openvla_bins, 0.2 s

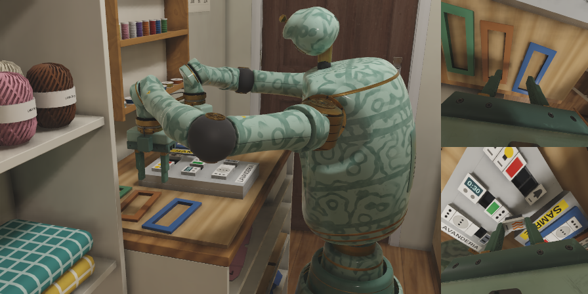R -75 -16 1410, 2 95 31, -67 -22 71, 43. L -170 73 1153, 0 95 31, 95 9 -29, 53. Base. Camera 532, 0 -95 -31

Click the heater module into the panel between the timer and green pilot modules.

128 139 100 126 79 112 76 128 128 128 128 128 128 122 128 128 128
